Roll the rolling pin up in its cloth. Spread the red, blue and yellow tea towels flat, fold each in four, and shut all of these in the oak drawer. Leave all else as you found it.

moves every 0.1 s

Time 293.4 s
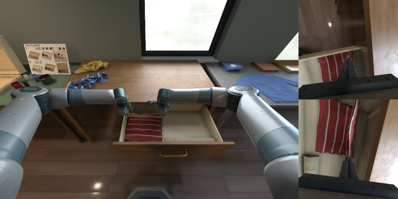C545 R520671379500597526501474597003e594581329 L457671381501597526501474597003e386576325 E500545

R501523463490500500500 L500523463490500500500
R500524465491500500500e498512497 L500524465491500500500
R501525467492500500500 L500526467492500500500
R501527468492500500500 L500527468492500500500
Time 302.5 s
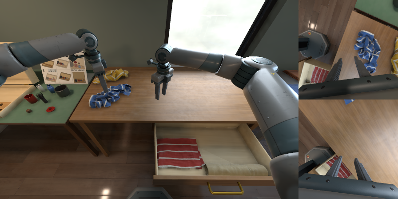C545 R517620377500600500572500570050e594553333 L434606379500600500451500587050e376541317 E500545

B539555501
B537552501
B535549501
B532545501
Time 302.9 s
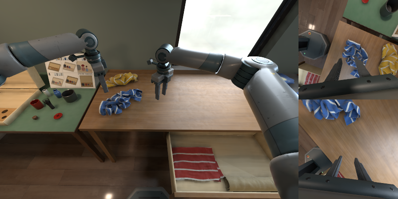C545 R517620377500600500572500570050e594553333 L434606379500600500451500587050e375541317 E500545

B529541501
B525536501
B521530500
B517523500
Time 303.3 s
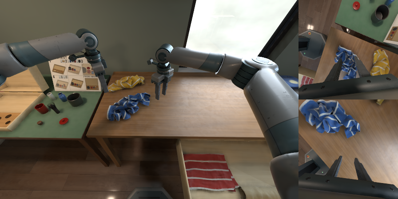C545 R517620377500600500572500570050e593553333 L434606378501600500451500587050e375541318 E500545

B513517500
B508510500
hold
hold
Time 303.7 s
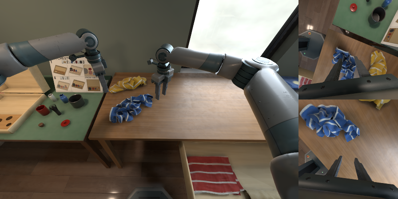C545 R517620377500600499572500570050e592553334 L434606378500600500451500587050e373541319 E500545

R503498498 L503498498500500500490
R508498497500501500500 L508499501500502500500
R516499495 L515501504500504500500
R529498491500503500500 L527501506500507500500
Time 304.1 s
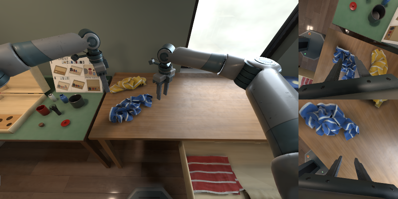C545 R520620376500600500572500569050e593553334 L437606379501600500454501589050e374541320 E500545

R541497488500504500500 L538501507500510500500
R549496485500505500500 L546502508501512500500
R552496484500505500500 L550504509501514500500
R552496483500505500500e545498477 L551507510501515500500e542503524
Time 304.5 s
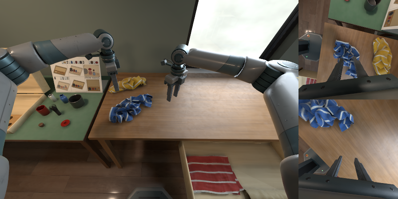C545 R536619371500600500576500565050e607553328 L452607383500600500467500595040e384542327 E500545

R552496483500506500500e544497474 L552509511500515500500e545503523
R551496482500506500500 L552511511500516500500
R549496482500506500500 L551513510500516500500
R546497482500506500500 L551515510501517500500
